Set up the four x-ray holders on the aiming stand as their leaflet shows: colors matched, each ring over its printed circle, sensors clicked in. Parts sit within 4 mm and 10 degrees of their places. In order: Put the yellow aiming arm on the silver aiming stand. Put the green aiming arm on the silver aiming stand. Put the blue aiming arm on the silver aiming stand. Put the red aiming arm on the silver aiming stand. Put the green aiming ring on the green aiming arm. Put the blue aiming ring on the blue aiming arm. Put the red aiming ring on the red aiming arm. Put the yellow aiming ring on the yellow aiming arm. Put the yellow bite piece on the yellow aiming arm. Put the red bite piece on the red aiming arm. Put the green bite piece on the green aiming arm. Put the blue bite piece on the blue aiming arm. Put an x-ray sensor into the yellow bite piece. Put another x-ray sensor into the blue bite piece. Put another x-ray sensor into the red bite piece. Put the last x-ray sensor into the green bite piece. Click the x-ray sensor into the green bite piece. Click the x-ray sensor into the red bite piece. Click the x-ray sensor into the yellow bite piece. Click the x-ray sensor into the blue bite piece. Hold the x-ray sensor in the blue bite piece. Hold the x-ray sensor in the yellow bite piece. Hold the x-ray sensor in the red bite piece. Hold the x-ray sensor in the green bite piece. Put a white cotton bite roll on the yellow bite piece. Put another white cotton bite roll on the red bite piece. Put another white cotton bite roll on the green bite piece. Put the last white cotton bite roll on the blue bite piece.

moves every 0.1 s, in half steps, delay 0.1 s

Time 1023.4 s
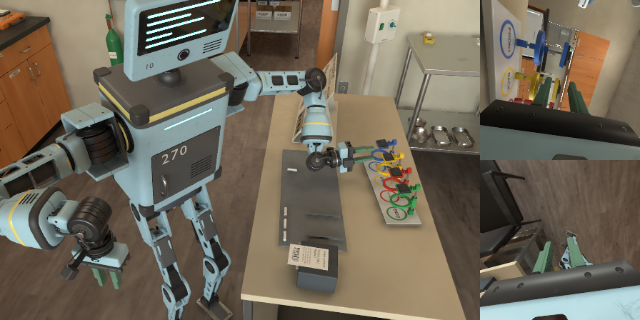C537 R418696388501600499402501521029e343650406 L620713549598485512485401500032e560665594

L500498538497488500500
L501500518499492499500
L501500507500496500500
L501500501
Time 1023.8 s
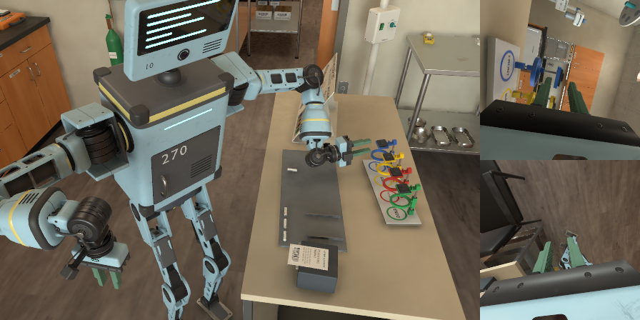C537 R418696388501600499402501521029e343650406 L620713559597486522485401500032e559664598

hold
hold
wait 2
L513500505501500499500
L528498509
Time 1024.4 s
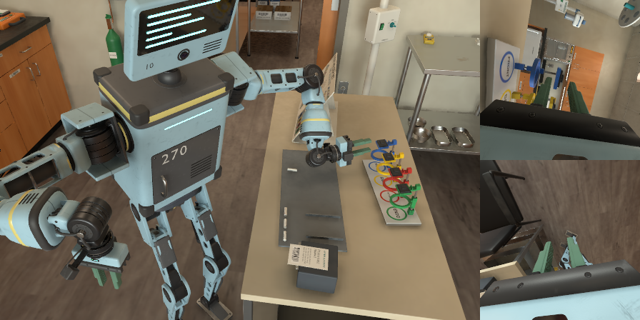C537 R418696388501600499402501521029e343650406 L620713559597486522486401500032e559663598

L542498510500500497500e504494493
L549496511
L552494511
L551494510
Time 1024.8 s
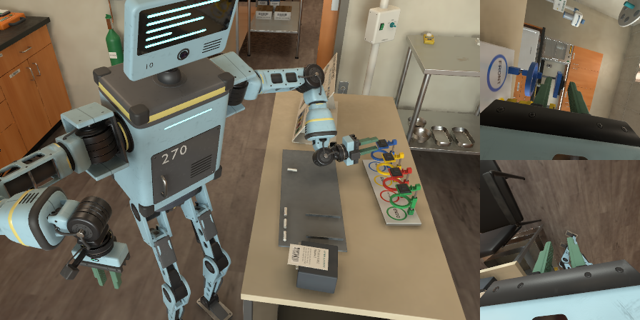C537 R418696388501600499402501521029e343649406 L627712561596484522484401500032e559663597

L548492507
L542494504
L530496502
L517498500
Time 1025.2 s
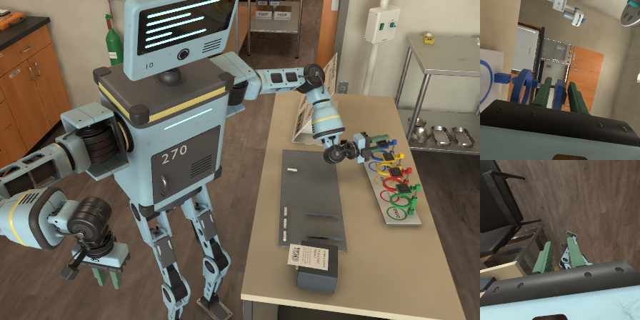C537 R418696388501600499402501521029e343649406 L638711563596484522484401500032e560663596

L507498499
hold
hold
L500500500501500499468
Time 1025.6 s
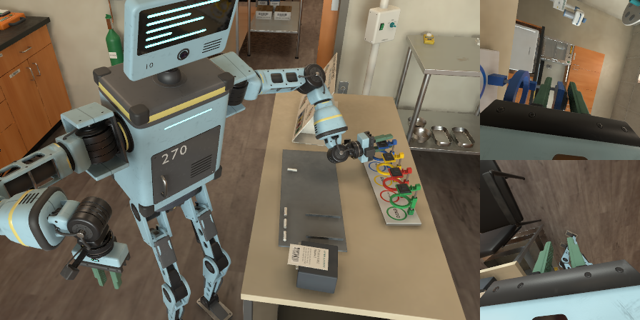C537 R418696388501600499402501521029e343649406 L641710563596484522484401500032e560663595

hold
L500500500500500500500
hold
hold
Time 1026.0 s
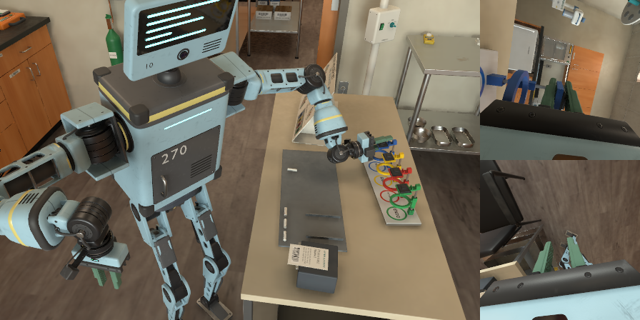C537 R418696388501600499402501521029e343649406 L641710563596484522483401499017e560663595

hold
L500502500500500500516
hold
hold
hold
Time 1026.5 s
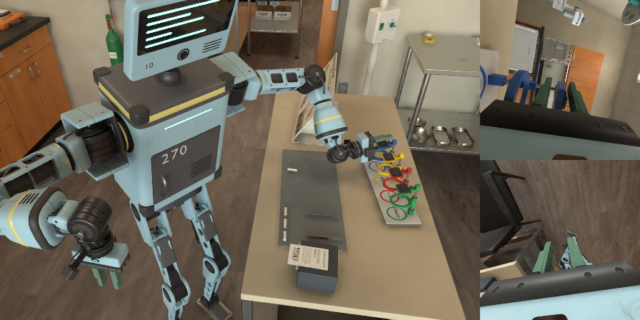C537 R418696388500600499402501521029e343649406 L641710563596484522484401499032e560663595

hold
hold
L487502498
L472506496
L455508493
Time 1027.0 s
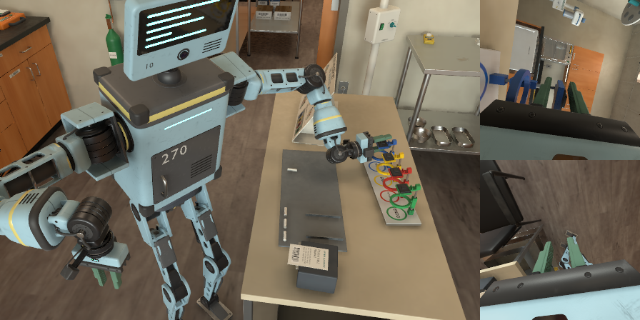C537 R418696388501600499402501521029e343649406 L639711563596484522483401499032e560663595

L447508490
L444508490
L444508490
L445506491
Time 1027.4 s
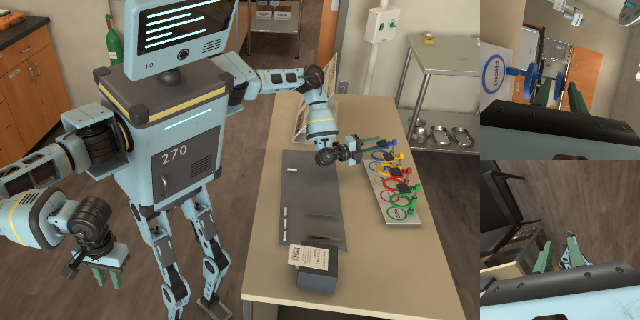C537 R418696388501600499402501521029e343649406 L627713560596484522484401499032e559663597

L454498492499500501500
L470472495490500510500
L486446497477502516500
L499446499460500530500
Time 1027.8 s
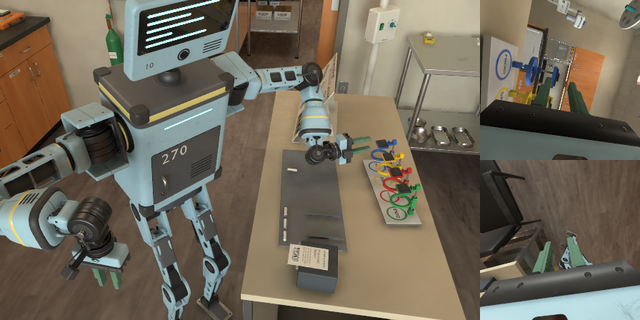C537 R418696388500600499402501521029e343649406 L619709559597490523489401505032e558662600

L510458499448498541500
L516472499442494544500e457474554
L517484498444492542500e465490541
L517492498448488541500e474498528
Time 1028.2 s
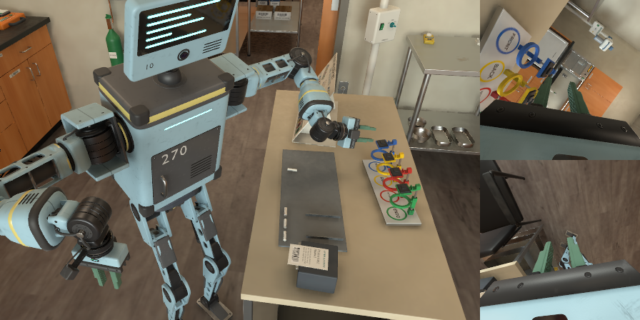C537 R418697388500600499402501521029e343650406 L621701559594527522516411543032e549654613

L516492499451484541500
L514500500458482540500
L514502500461480537500
L514502500464478537500
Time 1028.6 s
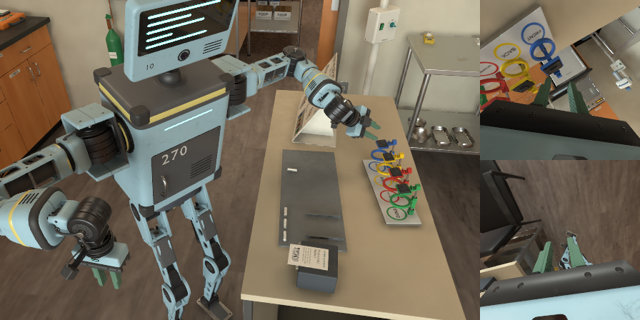C537 R418696388501600499402501521029e343650406 L625700559578560517531439573032e545654617

L514502500465474539497
L514504500465472541500
L514506500468470541500
L514506500470466544500
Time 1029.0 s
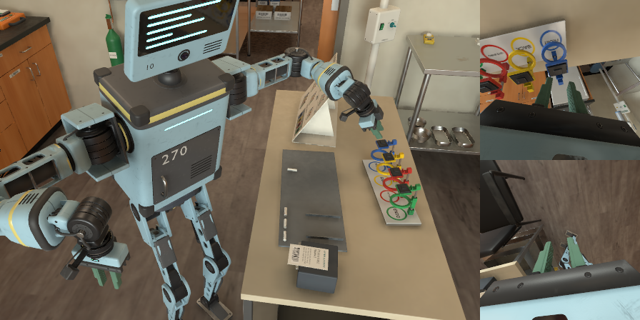C537 R418696388501600499402501521029e343650406 L628701559554583510527471592029e548653614

L514506500473464544500
L513508499478466540500
L510508499483472532500
L507508499491482522500
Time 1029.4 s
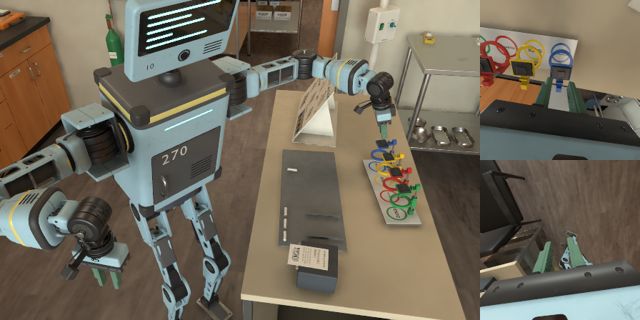C537 R418696388501600499402501521029e343650406 L630702559524597502508496600029e555652605

L504508502495490513500
L501506501498494507500
L501504501
hold
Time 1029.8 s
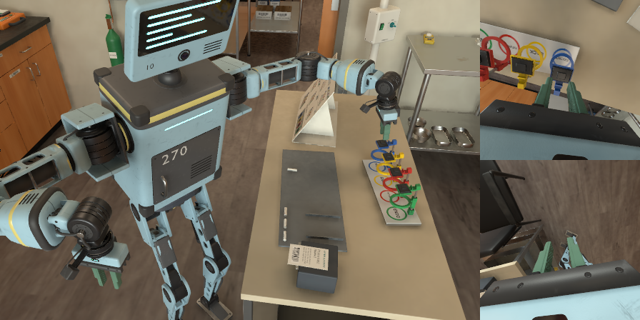C537 R418696388501600499402501521029e343650406 L631704559515599500500500600029e558652601

L500500500500500500500
L500500500
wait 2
L497510500
L496520501
L496526504
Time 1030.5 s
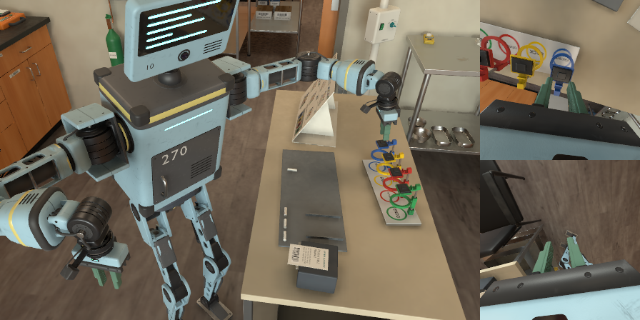C537 R418696388501600499402501521029e343650406 L631705559515599500500500600029e558652601

L497526503
L499524501
L501516501
L503508500
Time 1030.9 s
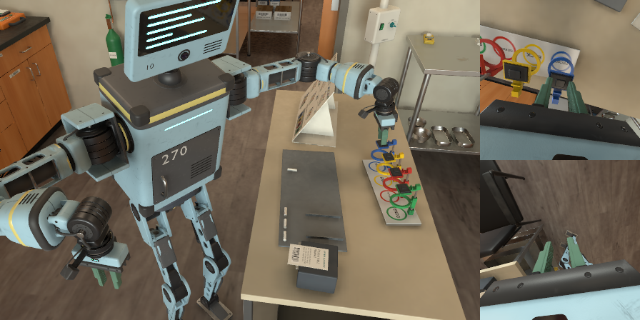C537 R418696388501600499402501521029e343650406 L630710560515599500501500600029e558653601

hold
hold
L500500500500500500497
hold
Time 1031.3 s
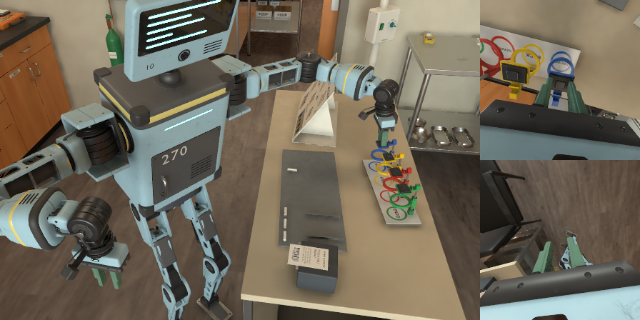C537 R418696388501600499402501521029e343650406 L631711560515599500500500600029e558653601

hold
L500500500500500500497
hold
L500498500500500500497
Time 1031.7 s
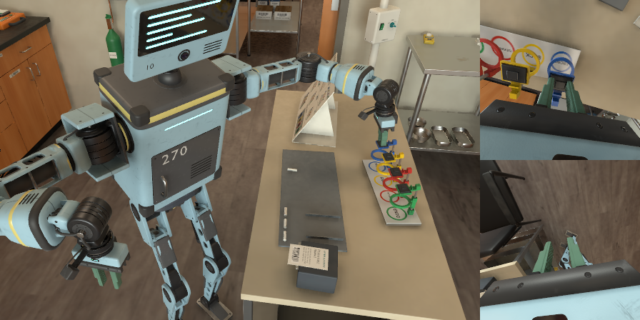C537 R418696388501600499402501521029e343650406 L631711560515599500500500600023e558653601

hold
L500500500500500500497
hold
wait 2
L500500500499500501500
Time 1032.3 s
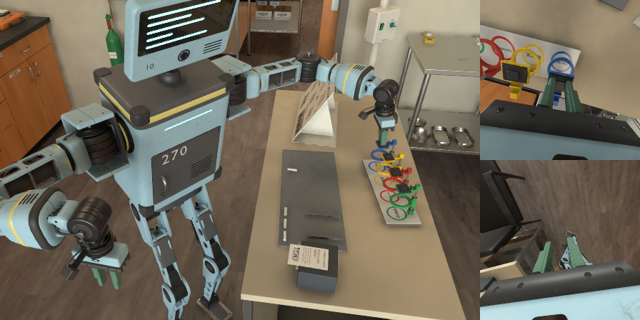C537 R418696388501600499402501521029e343650406 L631711560515599500500500600019e558653601

L500498500498500504500
L501498501500500508500
L501496501501500510500
L503496500500500511500e512492481
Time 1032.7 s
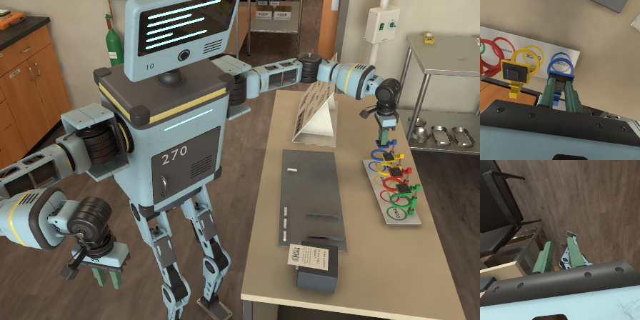C537 R418696388501600499402501521029e343650406 L631711560512599499500500600019e559653600

L503496500500500511500
L501494501500500508500
L501498501500500506500
hold
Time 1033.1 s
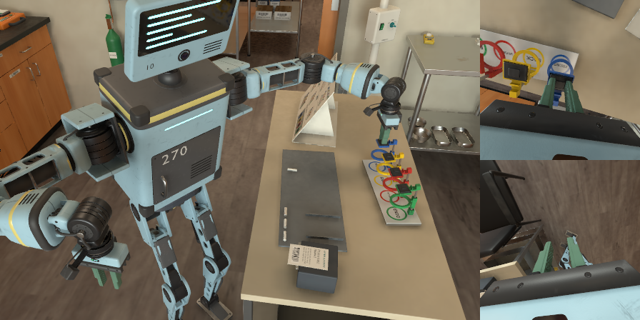C537 R418696388500600499402501521029e343650406 L631710560504600499500501600019e561652596

hold
hold
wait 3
L497502500500500497500
L497504500500500492500
